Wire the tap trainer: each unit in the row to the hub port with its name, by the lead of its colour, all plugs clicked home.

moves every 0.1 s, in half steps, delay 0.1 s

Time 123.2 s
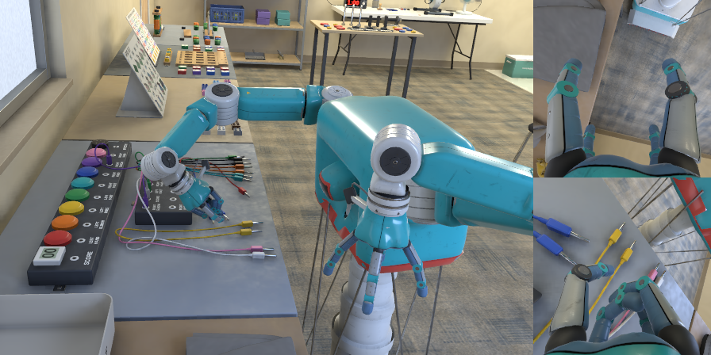C524 R484668556568571517524501403022t500476622i488500596m500512619r518500576e477607609 L552620427500600500530500596126t500573623i573500623m500427623r427500623e622582416

hold
hold
R501498502
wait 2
R500498500
hold
R503498500
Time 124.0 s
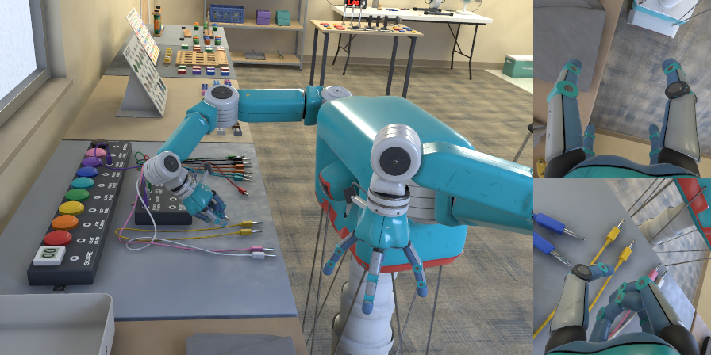C524 R485669555569571517524500403022t500476622i488500596m500512619r518500576e477609609 L552620427500600500530500596126t500573623i573500623m500427623r427500623e622582416

R524506506
R547514510
R560518512
R557518512e499500524
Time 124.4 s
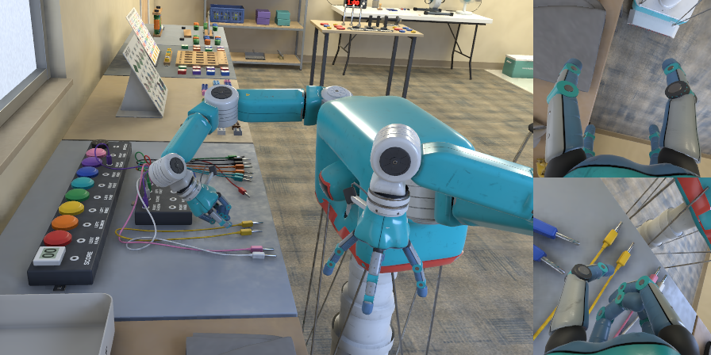C524 R490671556569570517524500403022t500476622i488500596m500512619r517500576e477610612 L552620427500600500530500596126t500573623i573500623m500427623r427500623e622582416

R538518507
R514516504
R503514500
R500512500
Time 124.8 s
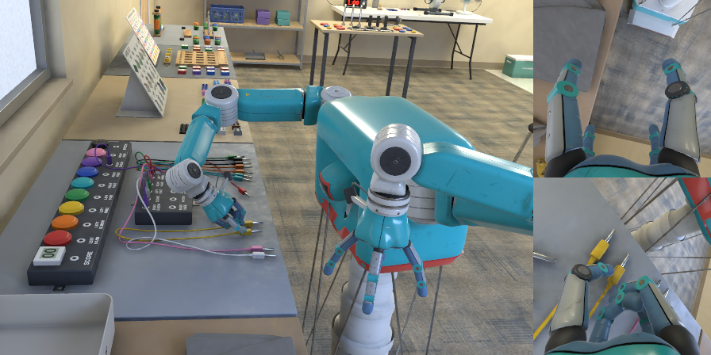C524 R497675558569571517524500403022t500476622i488500596m500512619r518500576e477610615 L552620427500600500530500596126t500573623i573500623m500427623r427500623e622582416

R500510500
R501508502
hold
hold
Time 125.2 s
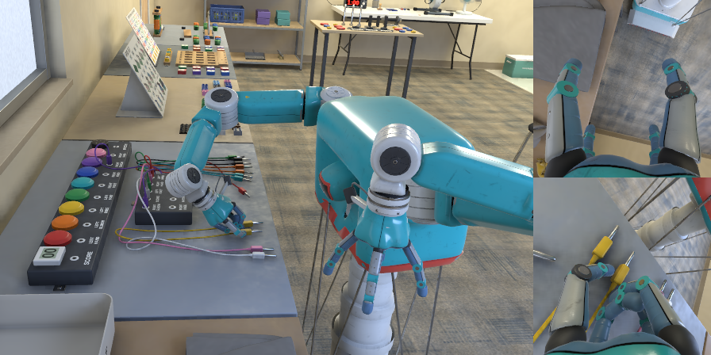C524 R497678558569570517524500403022t500476622i488500596m500512619r517500576e477612614 L552620427500600500530500595126t500573623i573500623m500427623r427500623e622582416

hold
R500494500
R500492500
hold
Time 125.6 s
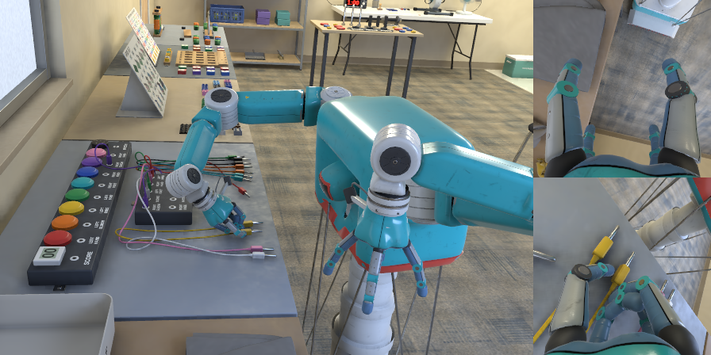C524 R497678558569570517524500403022t500476622i488500596m500512619r518500576e477612614 L552620427500600500530500595126t500573623i573500623m500427623r427500623e622582416

hold
hold
Rt500515501m500489497
Rm500490498
Rt500517498m500489497
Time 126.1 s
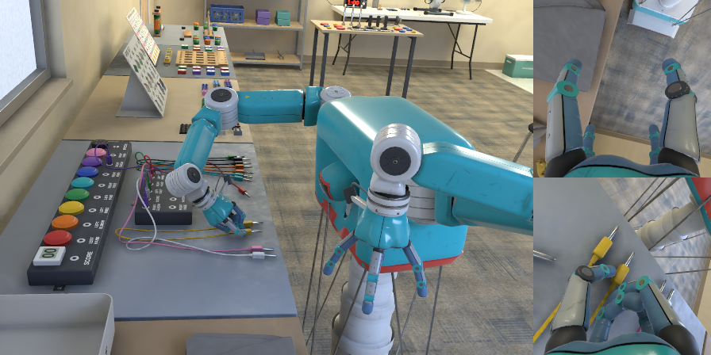C524 R497677558569570517524500403011t500483624i488500596m500508618r518500576e477612614 L552620427500600500530500596126t500573623i573500623m500427623r427500623e622582416

Rt500520493m500489497
Rt500527486
Rt500529483m500487494
Rt500529483
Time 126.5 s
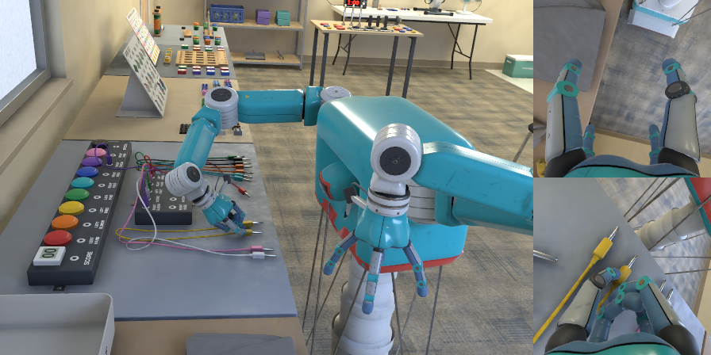C524 R497677558569570517524500403006t500489626i488500596m500509621r518500576e477612614 L552620427500600500530500596126t500573623i573500623m500427623r427500623e622582416

Rt500526485m500485492
Rt500518489
hold
hold
Rt500483507m500502498
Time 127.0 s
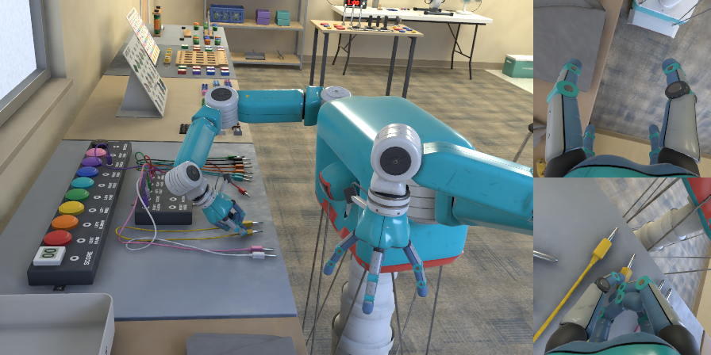C524 R497676558569570517524500403004t500496624i488500596m500514624r517500576e477612615 L552620427500600500530500596126t500573623i573500623m500427623r427500623e622582416

Rt500474506m500504498
Rt500484503m500506499
R501504502501500502500t500483501m500505500
Rt500484499m500501501
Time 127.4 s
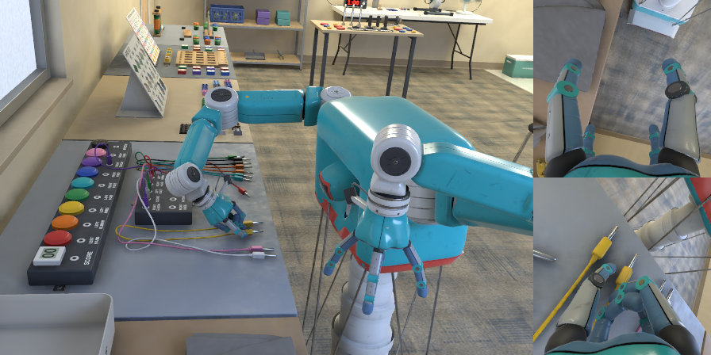C524 R497677558569570517524500403026t500477630i488500596m500517622r518500576e477612614 L552620427500600500530500596126t500573623i573500623m500427623r427500623e622582416

Rt500484499m500498501
Rt500484498m500496501
Rt500491498
Rt500504498
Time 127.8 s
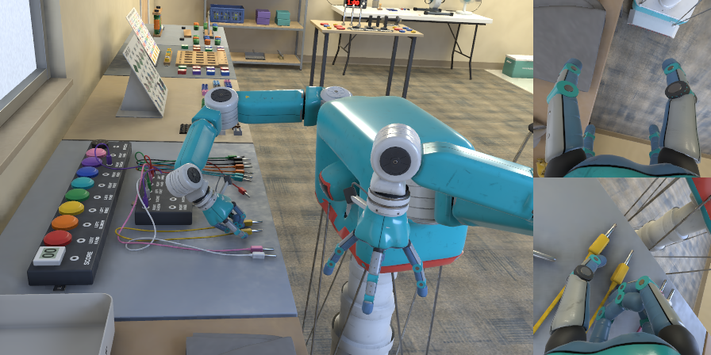C524 R497677558569571517524500403044t500460629i488500596m500517623r518500576e477612614 L552620427500600500530500596126t500573623i573500623m500427623r427500623e622582416

Rt500512498
Rt500514498
Rt500510498
Rt500507498
